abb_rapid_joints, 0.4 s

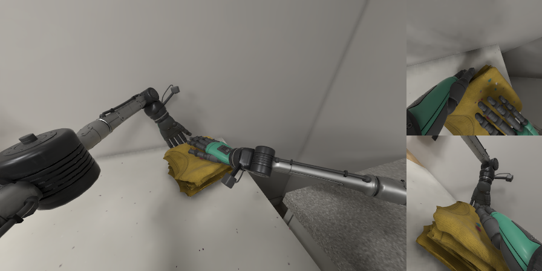R joints 85 50 -90 107 39 -22 43, 584 -27 889, 34 33 -88, 64 60 47, 29, tips 56 104 74, 26 143 97, 4 153 102, -18 144 98, -40 121 88. L joints 97 5 -77 20 108 -86 45, 649 30 931, -54 -68 -50, -64 -5 77, 28, tips 56 -104 74, 27 -144 97, 4 -151 106, -17 -145 98, -40 -123 85. Torso joints 202. Base. Head -2 22. Camera 172 -3 1271, 85 -3 -53, -3 -100 1
T_ROB_R: MoveAbsJ [85.2,49.6,-89.9,107.0,38.9,-22.1,43.1], vmax, fine, tool0;
T_ROB_R: g_MoveTo 29.1;
T_ROB_R: Set_thumb [55.9,103.9,74.3];
T_ROB_R: Set_index [26.4,142.9,97.1];
T_ROB_R: Set_middle [4.4,153.1,102.1];
T_ROB_R: Set_ring [-17.8,144.5,97.7];
T_ROB_R: Set_little [-39.7,120.6,88.1];
T_ROB_L: MoveAbsJ [96.5,5.1,-77.2,19.5,107.6,-86.1,45.5], vmax, fine, tool0;
T_ROB_L: g_MoveTo 28.2;
T_ROB_L: Set_thumb [55.8,-103.9,74.5];
T_ROB_L: Set_index [26.6,-143.6,96.8];
T_ROB_L: Set_middle [4.4,-150.5,105.8];
T_ROB_L: Set_ring [-17.3,-144.7,97.6];
T_ROB_L: Set_little [-39.7,-123.3,84.7];
Set_torso [202.2];
Set_base [0.0,0.0,0.0];
Set_head [-2.0,22.0];

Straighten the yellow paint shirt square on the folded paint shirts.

T_ROB_R: MoveAbsJ [81.9,48.7,-87.5,106.4,34.6,-22.5,45.5], vmax, fine, tool0;
T_ROB_R: g_MoveTo 29.2;
T_ROB_R: Set_thumb [56.0,104.3,74.4];
T_ROB_R: Set_index [26.3,143.0,97.1];
T_ROB_R: Set_middle [4.3,152.7,102.5];
T_ROB_R: Set_ring [-17.9,144.6,97.6];
T_ROB_R: Set_little [-40.3,122.7,85.2];
T_ROB_L: MoveAbsJ [95.6,4.7,-76.8,18.3,107.6,-85.5,44.2], vmax, fine, tool0;
T_ROB_L: g_MoveTo 28.0;
T_ROB_L: Set_thumb [55.7,-104.2,74.5];
T_ROB_L: Set_middle [4.4,-153.3,101.5];
T_ROB_L: Set_ring [-18.0,-144.2,97.9];
T_ROB_L: Set_little [-40.4,-123.7,84.5];
Set_base [0.1,0.0,0.0];
